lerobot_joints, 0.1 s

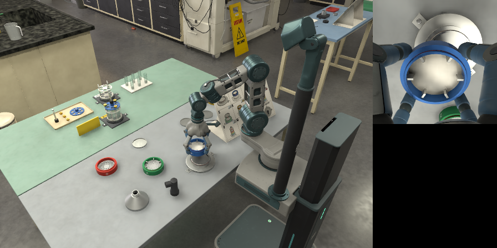R joints 8 -66 -2 127 1 55 -33, 377 213 91, 1 0 -100, 0 100 0, 100, tips 0 -59 157, 60 0 157, 0 60 157, -59 0 158. Torso joints 595. Base. Camera -385 1005 1063, 58 -55 -61, -70 -71 -2
{"j1.pos": 8.4, "j2.pos": -66.2, "j3.pos": -2.4, "j4.pos": 127.0, "j5.pos": 0.8, "j6.pos": 55.0, "j7.pos": -32.8, "grip.pos": 62, "thumb_x.pos": 0.0, "thumb_y.pos": -58.5, "thumb_z.pos": 157.1, "index_x.pos": 59.8, "index_y.pos": 0.0, "index_z.pos": 157.4, "middle_x.pos": 0.0, "middle_y.pos": 60.3, "middle_z.pos": 157.4, "ring_x.pos": -59.0, "ring_y.pos": 0.0, "ring_z.pos": 157.6, "t1.pos": 594.9, "forward.pos": 0.0, "left.pos": 0.0, "turn_left.pos": 0.0}

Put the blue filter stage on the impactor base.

{"j1.pos": 6.7, "j2.pos": -68.8, "j3.pos": -3.6, "j4.pos": 130.8, "j5.pos": 0.0, "j6.pos": 52.8, "j7.pos": -28.0, "grip.pos": 53, "thumb_x.pos": 0.0, "thumb_y.pos": -43.2, "thumb_z.pos": 155.1, "index_x.pos": 33.8, "index_y.pos": 1.0, "index_z.pos": 153.4, "middle_x.pos": 0.0, "middle_y.pos": 34.3, "middle_z.pos": 153.4, "ring_x.pos": -34.0, "ring_y.pos": 1.0, "ring_z.pos": 153.5, "t1.pos": 595.0, "forward.pos": 0.1, "left.pos": 0.0, "turn_left.pos": 0.0}
